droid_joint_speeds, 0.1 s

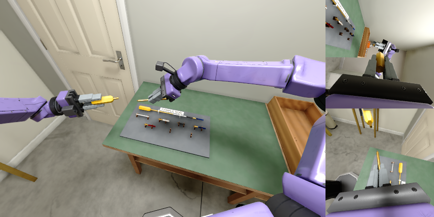R joints 132 45 53 108 130 44 -64, 525 -58 272, 22 68 -70, 97 -12 19, 6. L joints 137 23 3 93 99 -104 171, 532 143 296, 0 -100 0, 5 0 100, 23. Torso joints 773. Base. Head -12 47. Camera 128 -17 638, 67 -14 -73, -21 -98 0

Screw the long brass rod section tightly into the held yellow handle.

[-0.16, -0.28, 0.25, -0.19, 0.05, -0.01, -0.12, 1.00, 0.00, -0.01, 0.00, 0.00, 0.00, 0.00, 0.00, 1.00, 0.000, 0.000, 0.000, 0.00, 0.00, 0.00]
